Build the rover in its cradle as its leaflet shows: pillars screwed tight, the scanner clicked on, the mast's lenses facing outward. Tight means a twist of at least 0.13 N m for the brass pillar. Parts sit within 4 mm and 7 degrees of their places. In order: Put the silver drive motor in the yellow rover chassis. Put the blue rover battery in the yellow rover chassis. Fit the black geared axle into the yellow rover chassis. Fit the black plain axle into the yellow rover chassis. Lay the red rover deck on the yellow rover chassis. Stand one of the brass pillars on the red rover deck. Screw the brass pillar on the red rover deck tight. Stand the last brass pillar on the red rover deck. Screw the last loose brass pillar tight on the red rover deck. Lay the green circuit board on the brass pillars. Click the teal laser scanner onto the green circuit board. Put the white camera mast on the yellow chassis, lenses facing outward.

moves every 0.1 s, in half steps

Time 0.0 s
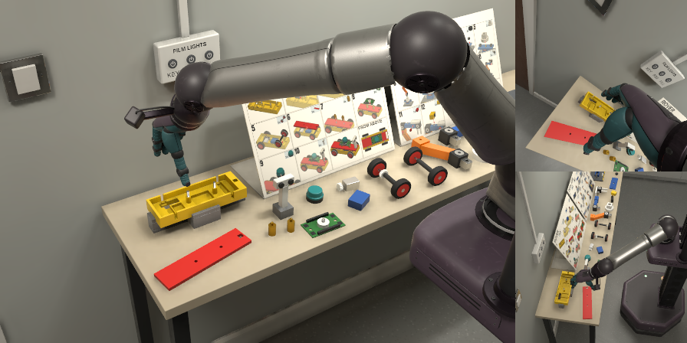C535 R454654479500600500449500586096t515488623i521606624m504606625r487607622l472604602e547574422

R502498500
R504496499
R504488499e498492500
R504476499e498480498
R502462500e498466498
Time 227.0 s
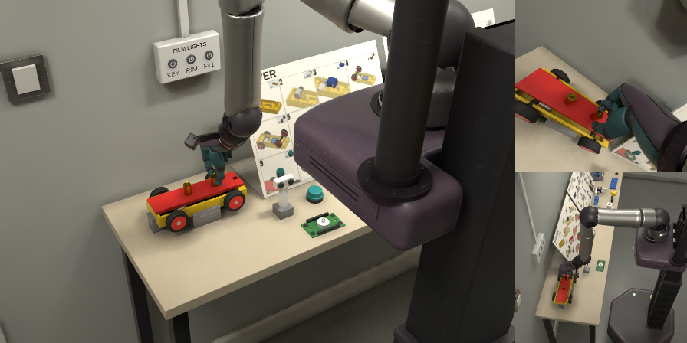C535 R469696527500600500449500586010t515529625i515565626m506543573r490541564l478540558e489557495

Rt500506500r500499502
Rt500505500i500500499
Rt501505498i501493498m500500499
Rt501511496i502487496m500500497r500500497l500500498
Rt502516493i503480493
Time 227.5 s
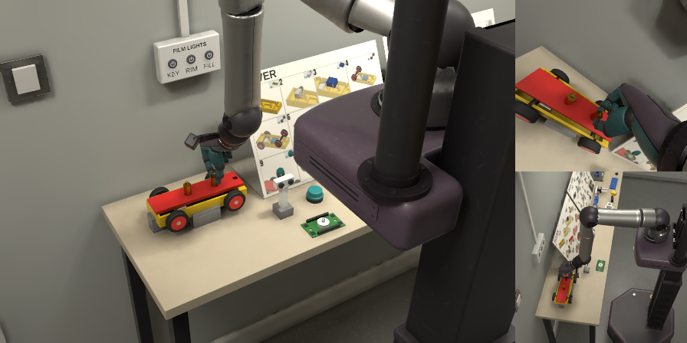C535 R469696527500600500449500586004t515534624i516562626m506544574r490540566l479539559e489557495

Rt502516494m500500497r500500497l501500497
Rt502517494m500500497r500500497l501501497
Rm500500497r500500497
Rm500500497r500500497l500500498
Rm500500497r500500497l500500498
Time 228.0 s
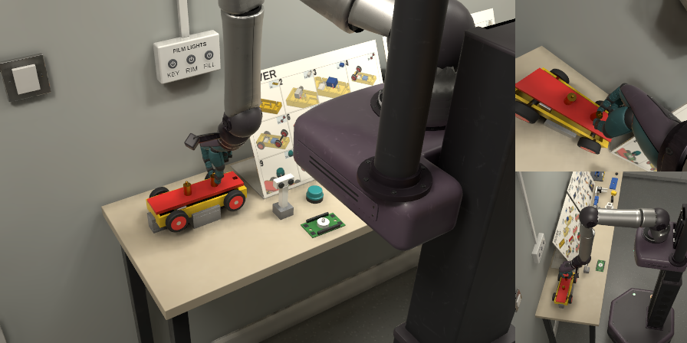C535 R469696527500600501449500586003t515534624i515561625m507544568r490540560l479540555e489557495

hold
Rm500500497r500501497l500501498
hold
Rm500500497l500501498
hold
Rm500501498r499501499
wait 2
Rm500500499r500502499l500501499
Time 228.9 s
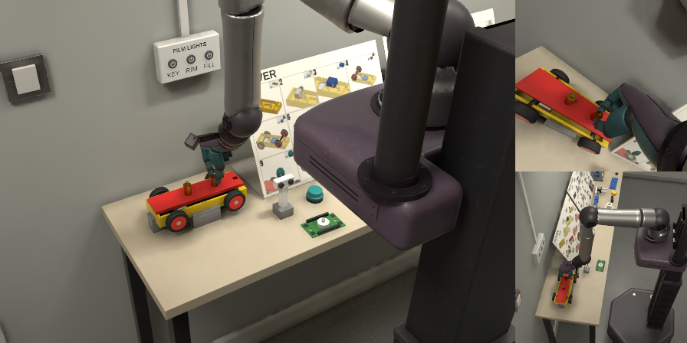C535 R469696527500600501449500586004t515534624i515561625m507545563r490542556l478542551e489557495

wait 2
Rt501511497i502489497m500500501r500499501l500499501
Rt500497500i500503500m500500503r500498502l500499502
Rt499495500i501505500r500498503l501499503
Rt495496500i505503500m500500503r500499503
Rt490500500i509499500m500500502l501500502
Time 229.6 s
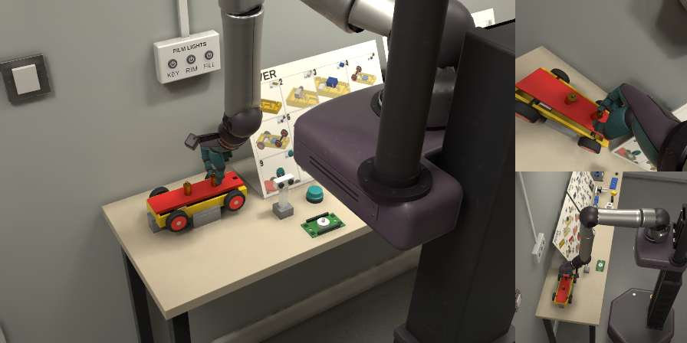C535 R469696527500600500449500586009t514531624i516565626m507545565r490541558l478541553e489557495

Rt488505500i511495500m500500502r500500502
Rt491507500i508493500m500500502l500500501
Rt500510500i502491499
Rt509514498i496486496r500500501l500500501
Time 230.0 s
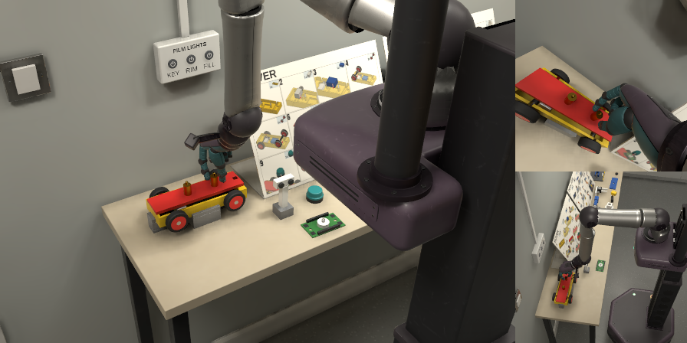C535 R469696527500600500449500586000t502536624i528559626m507545568r490541560l478541555e489557495

Rt514516497i493483494m500500501
Rt514509498i494487495
Rt514509498i494487495r500500501
Rt514510497m500500501
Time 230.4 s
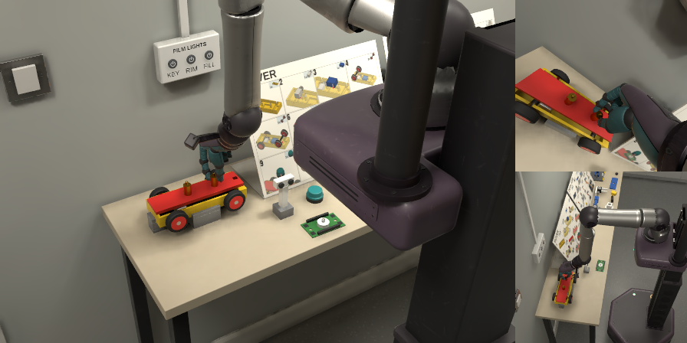C535 R469696527500600500449500586000t505539624i525557626m507545569r490541562l478541555e489557495

Rt514512496i494486494l501499501
Rt515513495i495485493
Rt515514494
Rt515515494i497484493
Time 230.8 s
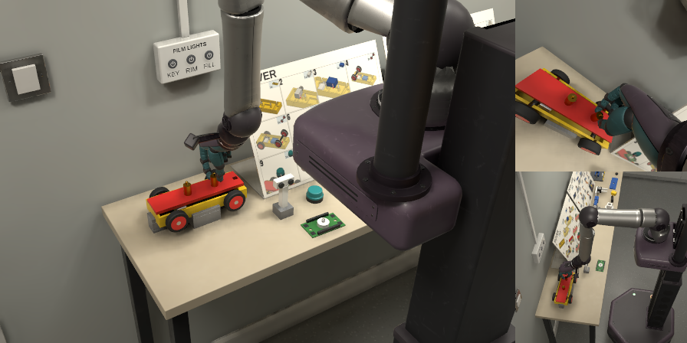C535 R468696527500600501449500586000t505538623i521559626m507545570r490541562l479540556e489557495

hold
Rt514516494
Rt507495501i498502500
Rt505492501i499506500
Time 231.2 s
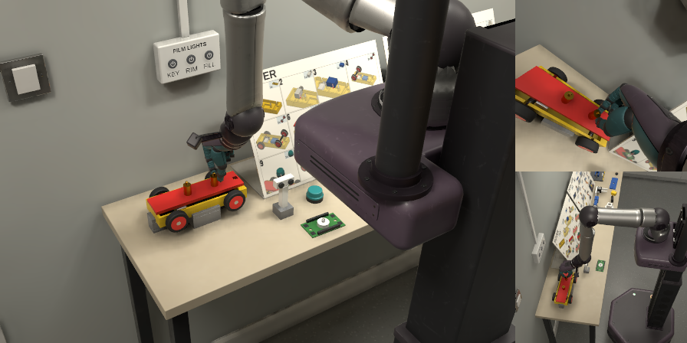C535 R470696528500600501450500586000t511538623i516559625m507545570r490541562l479540556e489557495

Rt504491501i499507500
Rt499495500i502503500
Rt492499500i507500500
Rt488504500i512496500
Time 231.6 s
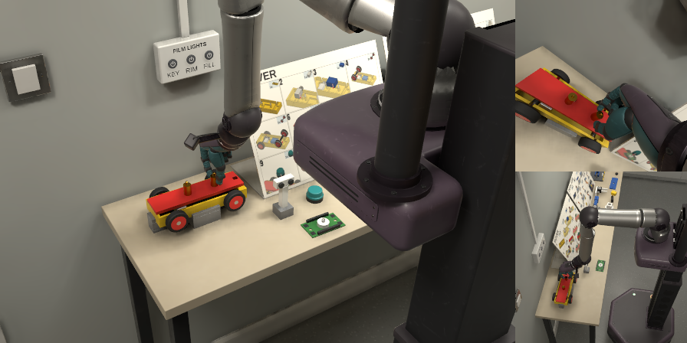C535 R469696527500600500449500586010t510530624i520565626m507545570r490541562l479540556e489557495

Rt488506500i511494500
Rt495508500i505492500
Rt505512499i498488498
Rt512516497i493484495
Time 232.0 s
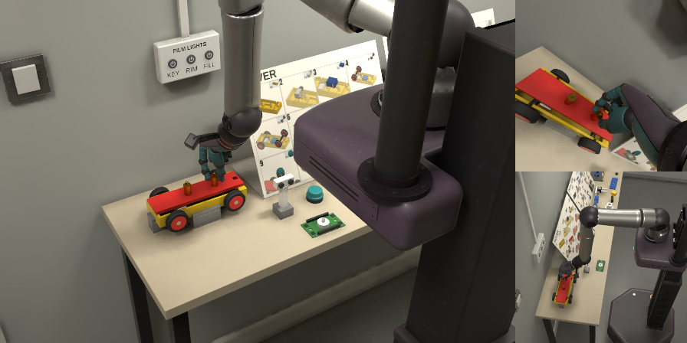C535 R469696527500600500449500586000t504539624i527557626m507545570r490541562l479540556e489557495

Rt516510498
Rt514509498
Rt514510498i495487495
Rt514511496i495486494
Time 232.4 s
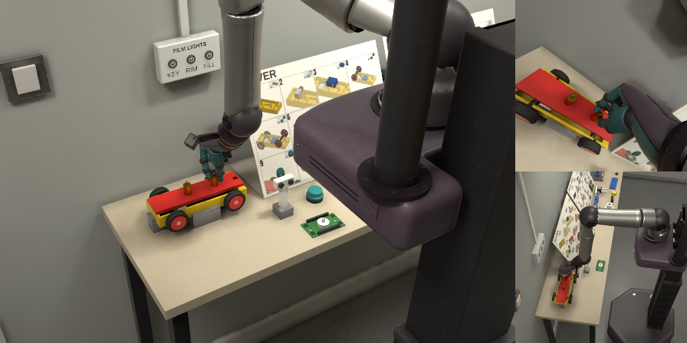C535 R469696527500600500449500586000t505539624i523558626m507545570r490541562l479540556e489557495

Rt514512495
Rt515514494i497485493
Ri497484493
Rt515515494
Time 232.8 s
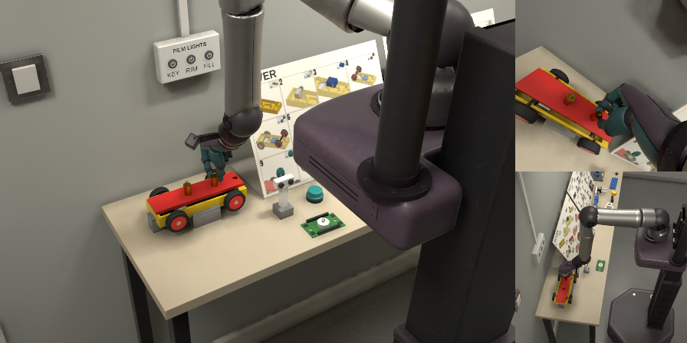C535 R469696528500600501449500586000t507538623i520560626m507545570r490541562l479540556e489557495

hold
Rt508514495
Rt506507497i501490496
Rt506496500i500501499
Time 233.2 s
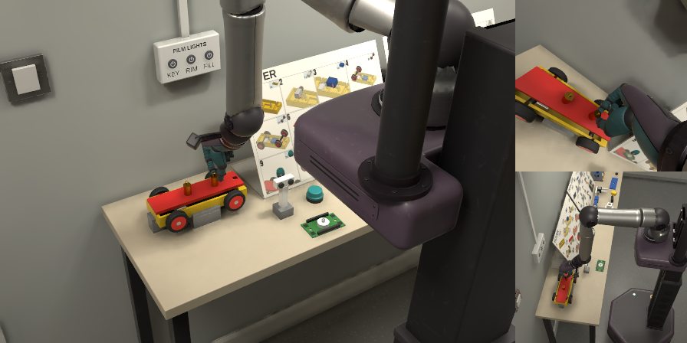C535 R470696528500600501450500586000t510538623i516559625m507545570r490541562l479540556e489557495

Rt506490501i499507500
hold
Rt502495501
hold
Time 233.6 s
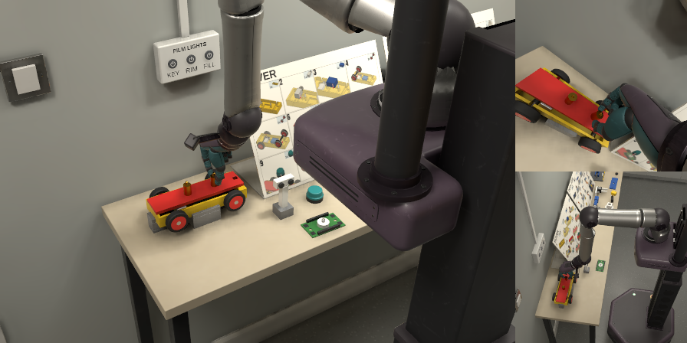C535 R469696527500600500449500586010t516530624i515566625m507545570r490541562l479540556e489557495

hold
hold
Ri500499500m500499503r500500502l500500501
Rt500499500m499499504r500499503l500500502
hold
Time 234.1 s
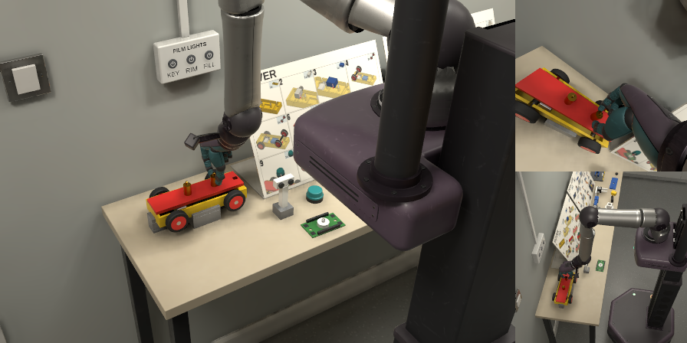C535 R469696527500600500449500586011t515529624i515566625m507544571r490541563l479540557e489557495

R504498499r500500502
Rm500500501l500499501
R506498497
hold
hold
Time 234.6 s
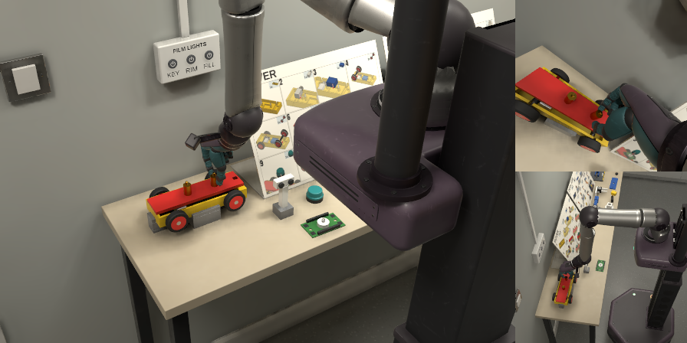C535 R469696527500600500449500586011t515528624i515566625m506544574r490540566l478539559e489557495

R502498500
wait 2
Rt500504500i500495500
hold
Ri500499500
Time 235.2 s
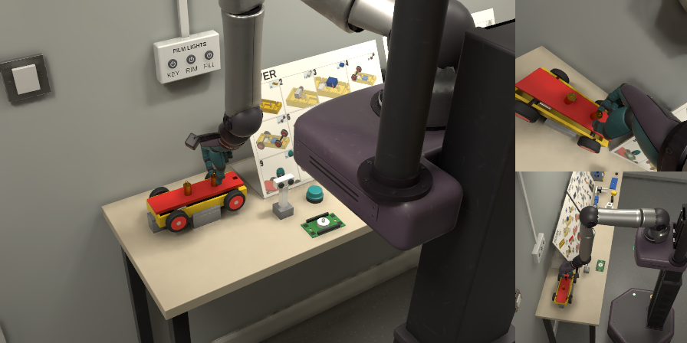C535 R469696527500600500449500586008t515531624i515564626m506544574r490540566l478539559e489557495

Rt500503500i500501499
Rt500503500
hold
Rt500503500i500501500
Rt500503500
Rt500501500i500498500
Rt500507497i501491498m500500498r500500498l501500499
Rt501510496i502489497m500500497r500500497l501500497
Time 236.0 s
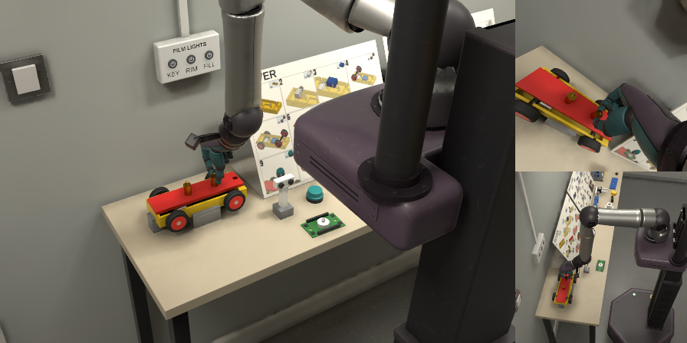C535 R469696527500600500449500586004t515535624i515564625m506544573r490540565l479539559e489557495

Rt500508497i501492498m500500497
Rt501509498i501492498m500500497r500500497
Rm500500497r500500497l501501498
Ri501491498m500500497l501501498
Rt501510497m500500497r500500497l500501498
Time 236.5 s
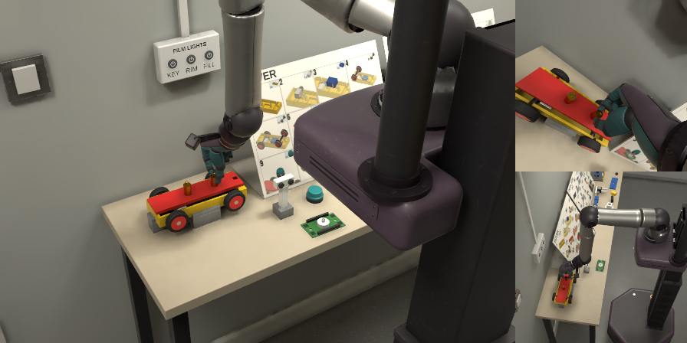C535 R469696527500600500449500586003t515536624i515564625m506544569r490540561l479540555e489557495

Rm500500497l500500498
Ri501490497m500500497r500501497l500500498
Rm500500497l500501498
Rt501511497m500500497
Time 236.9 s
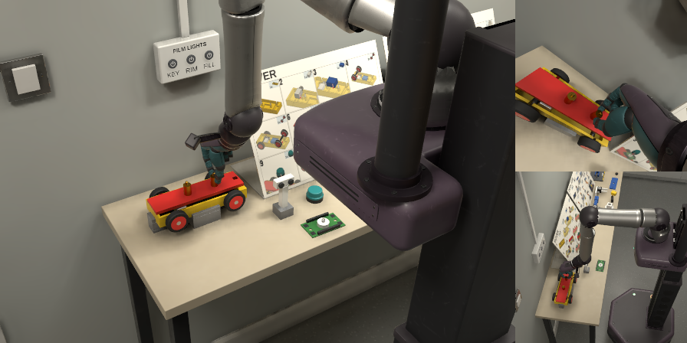C535 R469696527500600500449500586003t515536624i515563625m506544565r490541558l479540552e489557495

Rt501511496i502490497m500501498r499501499l500501499
hold
hold
Rr500501499l500501499
Ri501489497
Rr500501499
Rt502512496
Ri502488496
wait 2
Rt501515495i502486496m500500501r500500501l500500501
Rt500500499i500500499m500500502
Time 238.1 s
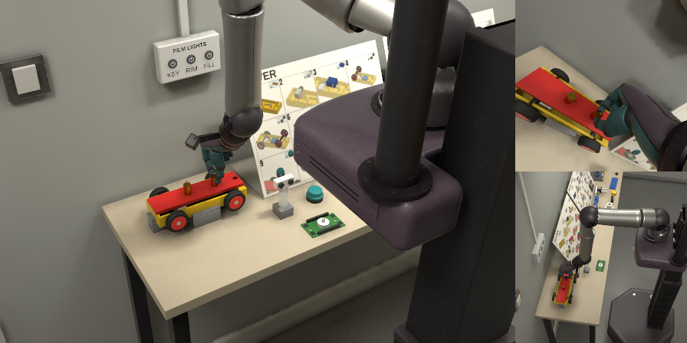C535 R469696527500600500449500586003t515536624i515563625m507545564r490542556l478542551e489557495

Rt499495500i500505500m500500503r500499502l500499502
Rt497496500i504504500r500499502
Rt492499500i509501500m500500502r500499502l501499502
Rt488504500i511496500m500500502r500500502
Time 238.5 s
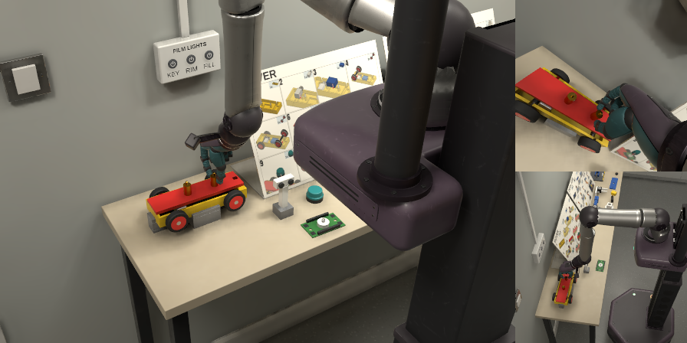C535 R469696527500600500449500586008t510532624i521567625m507545566r490541559l478541553e489557495

Rt489506500i510494500r500500502
Rt496508500i503493500m500500502l500500501
Rt506512499i497488498r500500501l500500501
Rt512516497i493484495r500500501
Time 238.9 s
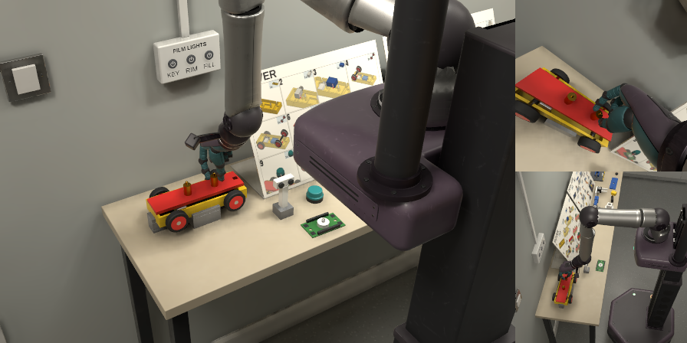C535 R469696527500600500449500586000t504540624i527560625m506545568r490541560l478541554e489557495

Rt515511498i495487496
Ri495488495m500500501r500500501
Rt514510497l500500501
Rt513511495i495486494
Rt514512495
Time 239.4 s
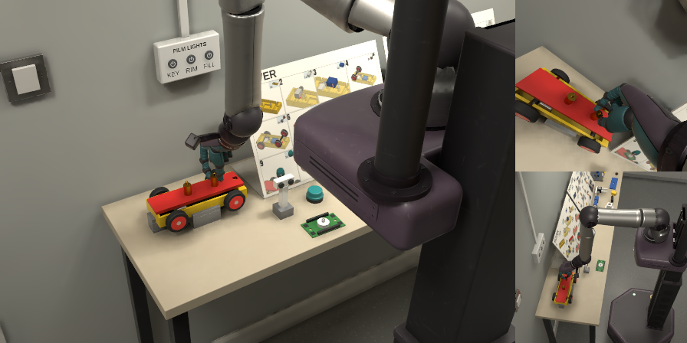C535 R469696527500600500449500586000t506541624i523560625m506545570r490541562l478541555e489557495

Rt514514494i495485494
Rt515515494l501500500
Ri497484494
hold
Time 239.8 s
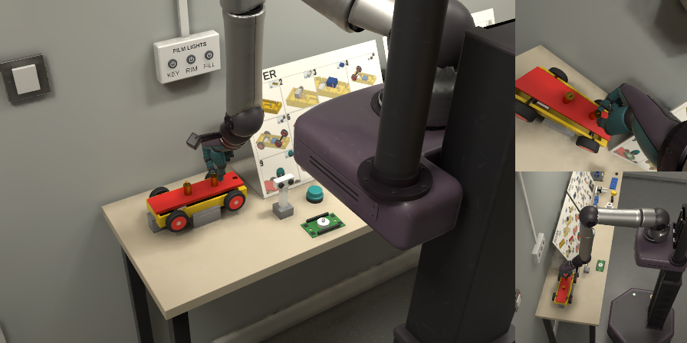C535 R470696528500600501449500586000t510541623i516561625m506545570r490541562l479541556e489557495

Rt506495501i499503500
Rt505492501i499506500
Rt505490501i499508500
Rt501494500i501505500
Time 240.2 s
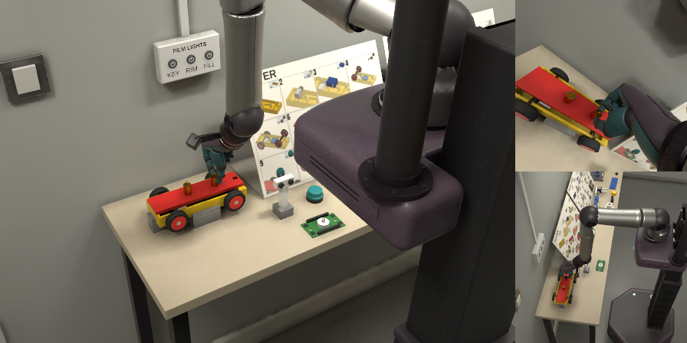C535 R470696527500600500449500586005t515535624i515565625m507545570r490541562l479541556e489557495

Rt494498500i506501500
Rt488503500i511497500
Rt487506500i512494500
Rt492507500i507493500
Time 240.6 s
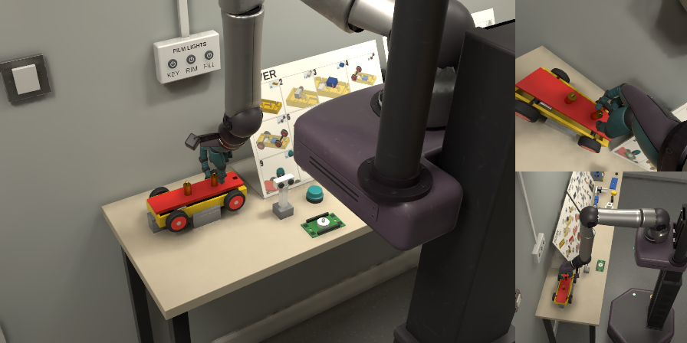C535 R469696527500600500449500586006t505534624i525565625m507545570r490541562l479541556e489557495

Rt502511499i500490498
Rt510515498i494485496
Rt513516496i493483494
Rt514510498i495488496
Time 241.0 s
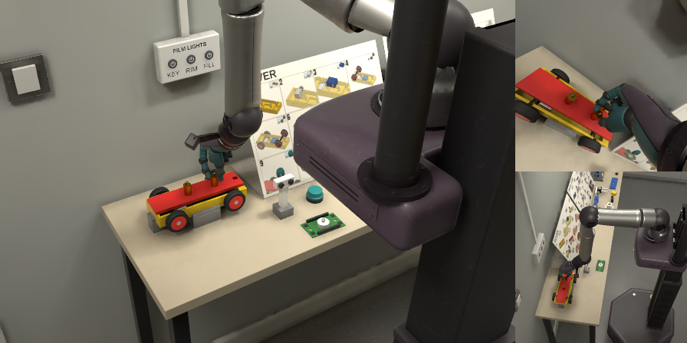C535 R469696527500600500449500586000t505541624i526559625m507545570r490541562l479541556e489557495

Rt514510497i496488495
Rt514511496i496487495
Rt514512495i495486494
Rt514513495i495485494
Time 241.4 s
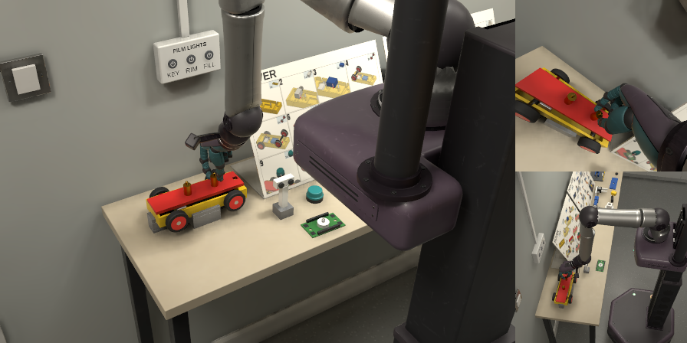C535 R469696527500600500449500586000t506540623i523560625m507545570r490541562l479541556e489557495

Rt514514494i495485494
Rt515515494
Ri498484494
hold
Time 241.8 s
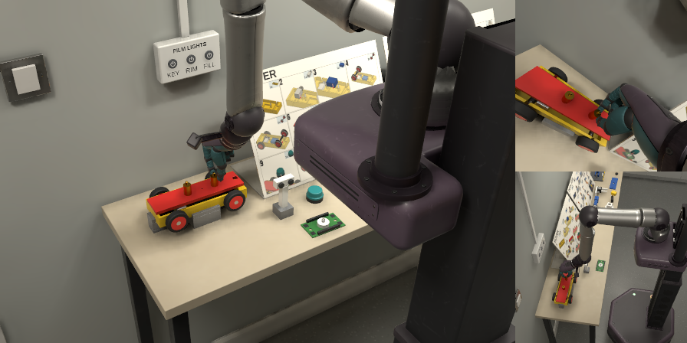C535 R470696528500600501450500586000t511541623i517561625m507545570r490541562l479541556e489557495

Rt506494501i498504500
Rt505490501i498507500
Ri499508500
Rt498495500i504504500
